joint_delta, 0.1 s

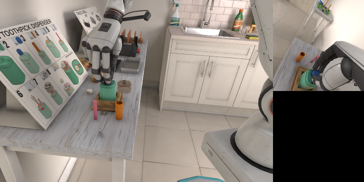R joints 53 22 90 6 99 -149, 464 -329 933, 2 2 -100, 58 82 3, 15, tips 21 48 177, 33 84 178, 9 86 178, -14 61 79, -31 60 72. Torso joints 411. Camera 544 266 1208, -27 -84 -48, -96 27 6

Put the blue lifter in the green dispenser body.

R500501503502496499485t501509497i499495498m500496498r500500500l501500500
